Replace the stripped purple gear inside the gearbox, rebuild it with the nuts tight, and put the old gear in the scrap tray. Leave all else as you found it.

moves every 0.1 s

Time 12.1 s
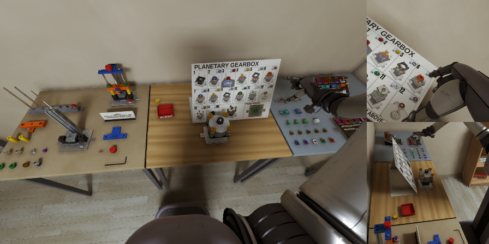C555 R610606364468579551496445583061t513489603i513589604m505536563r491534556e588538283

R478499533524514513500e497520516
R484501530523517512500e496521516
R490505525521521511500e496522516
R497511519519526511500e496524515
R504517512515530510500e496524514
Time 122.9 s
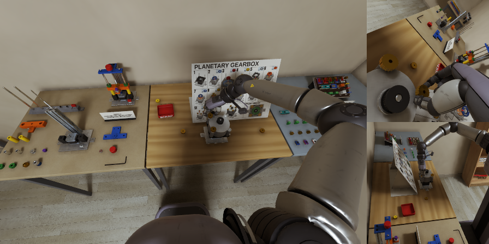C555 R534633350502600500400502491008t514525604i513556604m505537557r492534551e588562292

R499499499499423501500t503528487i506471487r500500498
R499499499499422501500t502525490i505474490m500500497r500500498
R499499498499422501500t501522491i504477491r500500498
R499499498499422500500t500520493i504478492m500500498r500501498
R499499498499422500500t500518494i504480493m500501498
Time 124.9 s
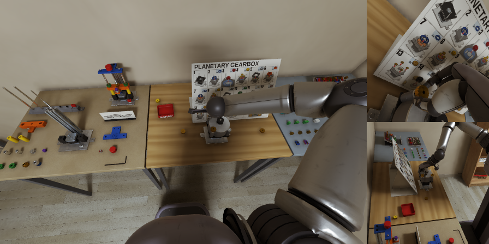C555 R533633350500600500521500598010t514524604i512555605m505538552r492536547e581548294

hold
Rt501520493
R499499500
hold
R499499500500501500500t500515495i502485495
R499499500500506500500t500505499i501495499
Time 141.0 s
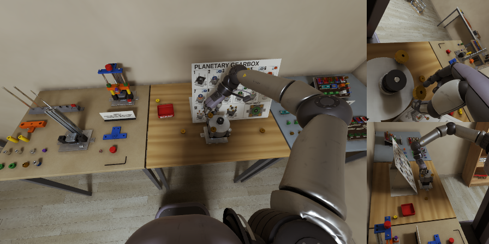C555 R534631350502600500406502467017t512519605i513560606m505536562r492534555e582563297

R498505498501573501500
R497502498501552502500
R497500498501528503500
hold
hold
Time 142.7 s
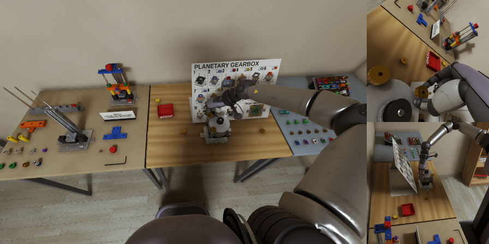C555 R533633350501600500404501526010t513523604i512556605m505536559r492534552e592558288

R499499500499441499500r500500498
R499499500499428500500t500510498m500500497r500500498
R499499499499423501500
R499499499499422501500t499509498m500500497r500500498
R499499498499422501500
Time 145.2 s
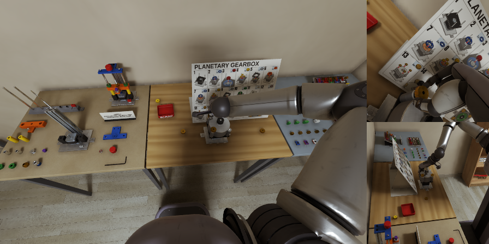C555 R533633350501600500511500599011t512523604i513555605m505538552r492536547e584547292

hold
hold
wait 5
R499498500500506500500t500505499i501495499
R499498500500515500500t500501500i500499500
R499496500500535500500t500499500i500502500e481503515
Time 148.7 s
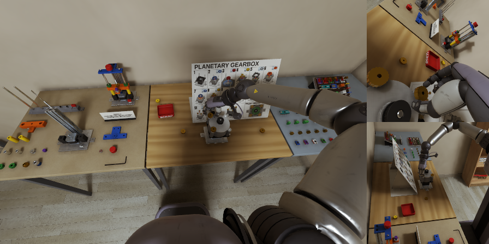C555 R533632350501600500406500533017t512519605i513560605m506537562r492533555e591557288

hold
hold
Rt500505500i499495500
hold
Rt500505500i500495500
Rt500499500i500496500
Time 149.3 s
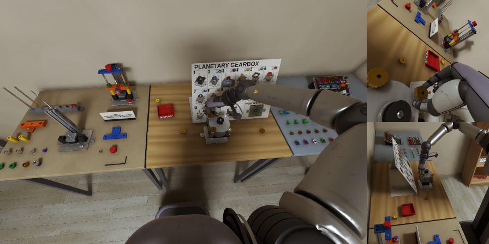C555 R533632350500600500406500534013t512521605i512556606m506537562r492533555e592557288

Rt500504499i501495499
Rt501509498i502491498m500500498r500500498
Rt501511497i502490497m500500497
Rt501512497i501489497r500500497
R499500500500487500500i501489497m500500497
R499500500500463499500m500500497r500500498
R499500500500441500500r500500498
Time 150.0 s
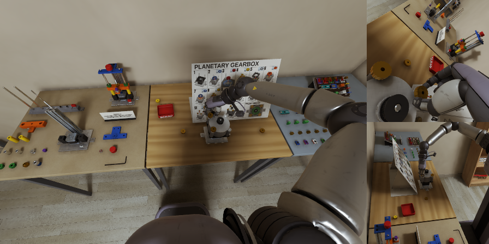C555 R533632350501600500402501520011t513523604i512555606m506537558r492534552e590559290

R499500499499428500500
R499500499499423501500t500510498m500500497r500500498
R499499499499422501500
R499499499499422501500t499510498r500500498
R499499499499422500500
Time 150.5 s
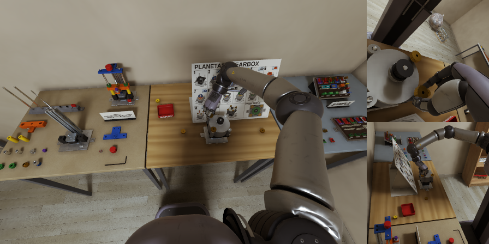C555 R533632350500600501445501417011t513523605i512556606m506537554r492534549e571566304

R499500499499422499500m500501498r500501498
R499499499500422499500
R499499500500422499500
R499499500500422499500
R499499500500421498500r500501499
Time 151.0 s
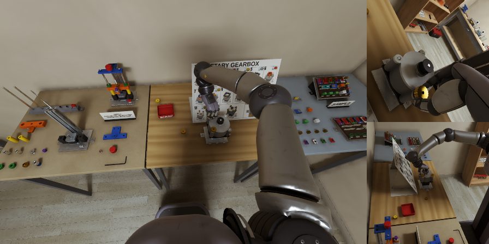C555 R534632350499600500540501409011t513523605i512555606m506538552r492535547e554565309

R499499500500421498500
R499500500500421499500
R499500500500422499500
R499499500500422500500
R499499500500422500500
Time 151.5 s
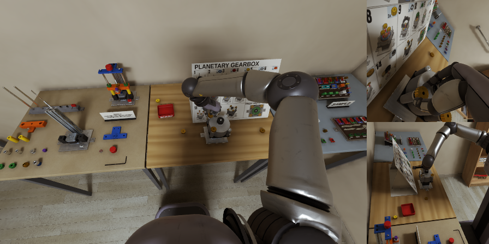C555 R534632350500600500600500498011t512523605i512555606m506538552r492535547e560554307

R499499499499422500500
R499500499500422499500
R499500499500422499500e548490472
R498499499500422500500
R499499498500436500500
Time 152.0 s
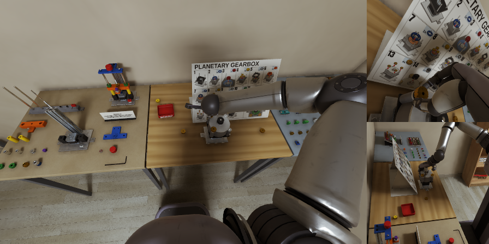C555 R534632351500600500545500589012t512522605i512555606m506538552r492535547e578547297

R499499498501460500500
hold
R498499499500494500500
hold
hold
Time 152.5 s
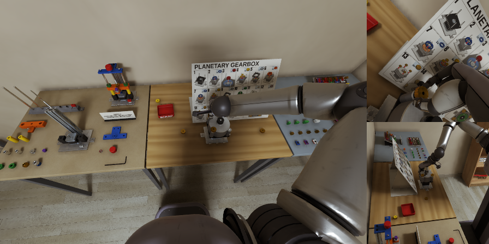C555 R533632350500600500511500599011t512523605i512555606m506538552r492535547e584547292

Rt500507498i501492498r500501500
R499500499500501500500t500504499i501495499m500500501r500500501
R499500499500506499500t500501500i500498500r500500501
R499499500500515499500t500499500i500501500m500500499r500499500
R499497500500534500500t500498500i500502500m500500499e481501515
R500495500500554500500t500497500i500503500r500500499
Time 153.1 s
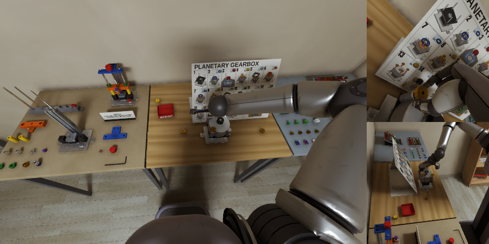C555 R533632350500600500527500596014t512521605i512557606m506538552r492535547e581547294

R500493500501568500500t500496500i500504500
R499493499501574499500
R498495498500575499500
R498497498500575500500t501500500m500499504r500499503
R498499498500575500500m500499505r500499505
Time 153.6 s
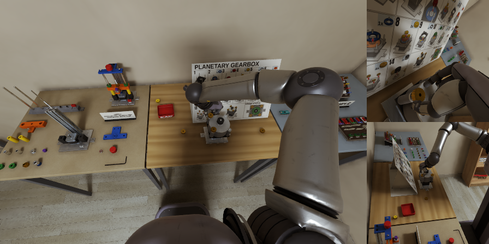C555 R534630351500600500596500527019t512517605i512561606m506538552r492535547e564550304

R498499498500576500500i500499500r500499506
R498499498500576500500m500500505r500499505
R498499498500576500500m499500505r500499504
R499499498500576500500m499500505r500500503
R499499498500576500500
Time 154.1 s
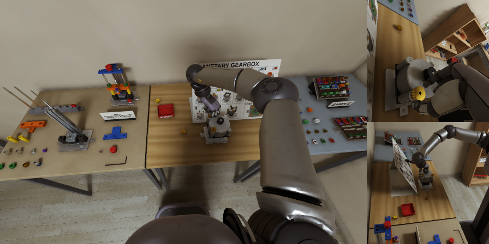C555 R534630350500600500567500426018t513518605i512560606m505536560r492534554e554560309

R500499499500575500500m500500502
R500499499500575500500
R500499499500576500500
R500499499500576500500
R500498499499576500500t500501500
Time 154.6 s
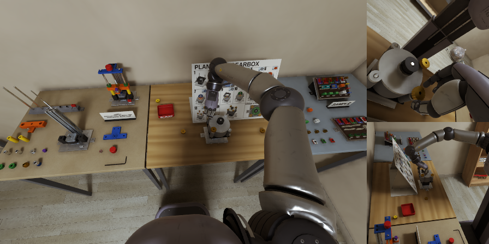C555 R534630350500600501465501406018t513518605i512560606m505536562r492534555e563565307

R499498499500576500500
R499499499500576501500
R498502499500577501500
R498504499500577501500
R498505498501572501500
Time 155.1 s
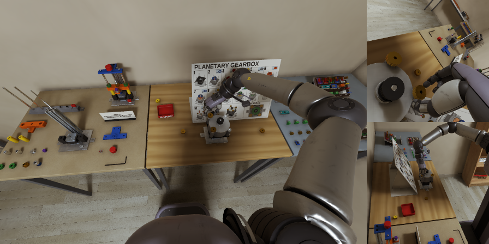C555 R534631351502600500401502489017t513519605i512560606m505536562r492534555e585561294

R497502498501551502500e524487475
R497500498501528503500
hold
hold
hold
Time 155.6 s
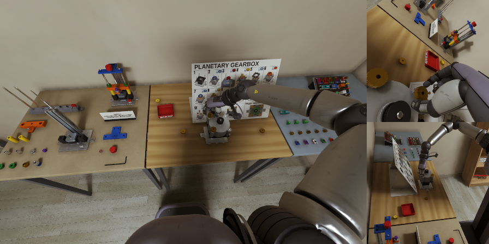C555 R533632350500600500406500533017t513519605i512560606m505536562r492534555e592557288

hold
Rt500506500i501492500
hold
Rt500506500i501492500
Rt500502499i500496499
Rt500507498i500491497m500500499r500500499
Rt500511497i501487496m500500497r500500497
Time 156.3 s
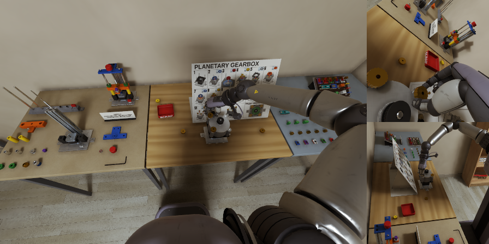C555 R533632350500600500406500533012t513521605i512555606m505537562r492534555e592557288

R500499499500487499500t501512497
R500499499500463499500m500500497
R500500499500441499500m500500497r500500498
R499499499499428500500t500510497i502487496r500500498
R499499499499424500500m500500497r500500498
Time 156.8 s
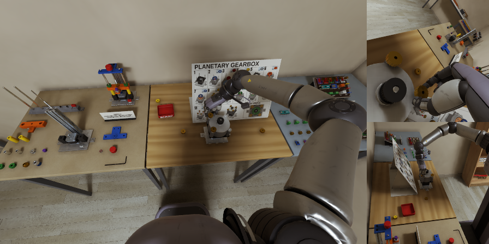C555 R534632350502600500405502469010t514523604i512555606m505537558r492534551e585563295

R499499499499422501500
R499499499499422501500t498509498m500500497r500500498
R499499499499422500500
R499499499499422499500
R499499499500422499500m500501498r500501498
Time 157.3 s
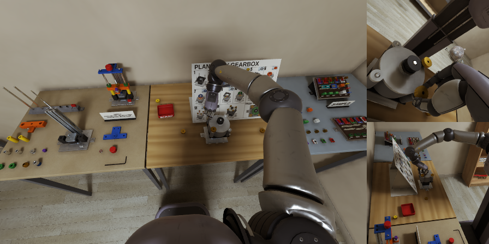C555 R533632350500600501486501401011t513522604i512555606m505537554r492534549e561567308

R499499500500422499500
R499499500500422499500
R499499500500421499500
R499499500500421499500r499501499
R499499500500421499500
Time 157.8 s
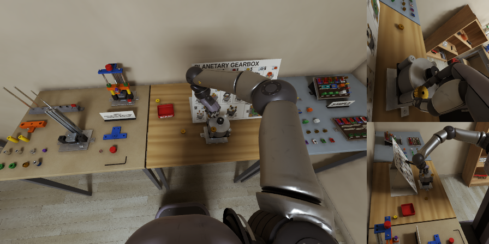C555 R534632350500600500583500444011t513522605i512555606m505538553r491536547e555561309

R499499500500421499500
R499499500500421499500
R499499500500422500500
R498499499500422500500
R498499499500422500500
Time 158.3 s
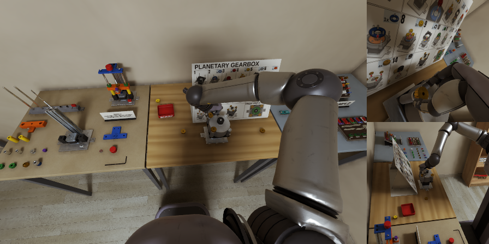C555 R534632351500600500586500551012t512522605i513554606m505538553r491536546e566550304

R498499499500422499500
R498499498500422499500e551494467
R498499498500435499500
R498499498500459500500
Rt500512497i502489497
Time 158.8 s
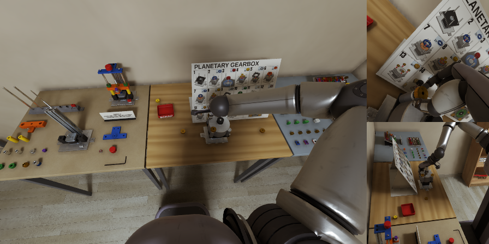C555 R533632350500600500516500599012t513522605i513554606m505538553r491536546e583547292

hold
hold
hold
R499499499500506500500t500508498i501491497
R499498499500515500500t500503499i500497499
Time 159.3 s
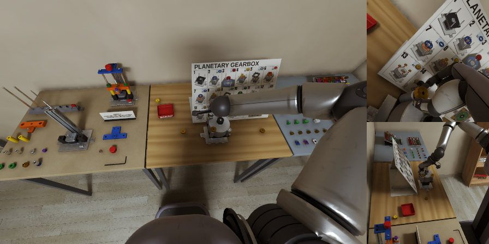C555 R533632350500600500513500599011t512522604i513555606m505538553r491536546e584547292

R499496499500533500500t500499500i500501500
R499494499500550500500t500498500i500502500
R499493499501563500500t500497500i500503500e462503525
R499493499501568499500t501496500i500504500
R499495499500570499500i500504500m500499504r500499504
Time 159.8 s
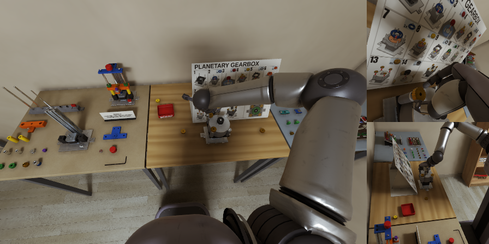C555 R534630350500600500579500561018t512518604i513559606m505538553r491536547e572547300

R499497499500570499500t501499500i500502500m500500505
R498498498500570500500m500500505r501499504
R498499498500569500500m500500505r501499505
R499499498500569500500m500500502
R499499498500570500500m500500502r500499504
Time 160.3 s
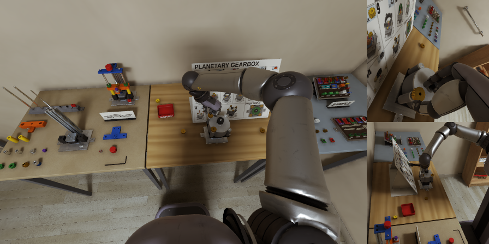C555 R534630350500600500594500465018t512518604i513561606m505537559r492534554e558554307

R499499498500570500500m500500502
R499499499500570500500
R499499499500570500500
R499500499500570500500m500500501
R500501499500570500500m500500501
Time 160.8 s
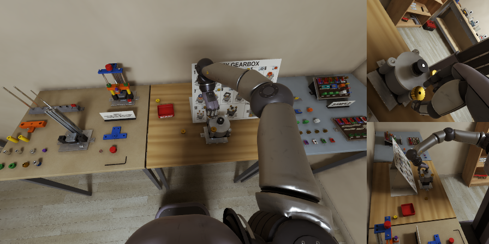C555 R533630350500600500530500404018t512518604i513561606m505537561r492534555e555564309

R500503499500570500500
R500504499500570500500
R500505499500566500500
R499503499499547500500
R499501499499526500500
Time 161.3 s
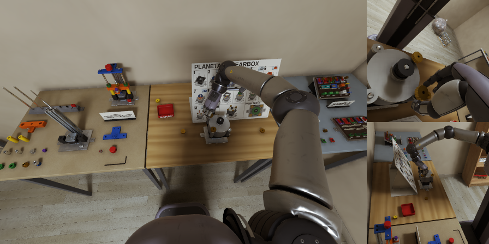C555 R533632350500600500437500422018t512518604i513561606m505537562r492534555e568566305

R498499499
R498499499
hold
hold
Rt500505500i500493499
